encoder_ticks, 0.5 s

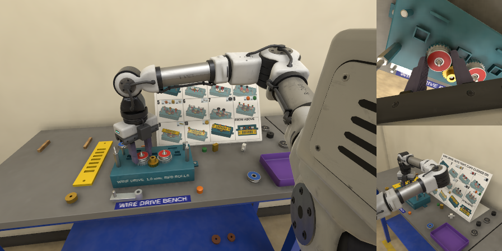R joints 19 103 -90 112 -78 85 52, 602 277 73, 1 0 -100, 64 -76 1, 38. Torso joints 605. Base. Camera 143 184 412, 88 -9 -47, -11 -99 -1
2268,3224,1027,3327,1162,3020,2645,38,605,0,0,2048

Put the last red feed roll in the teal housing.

2268,3222,1025,3328,1160,3018,2646,53,605,0,0,2048
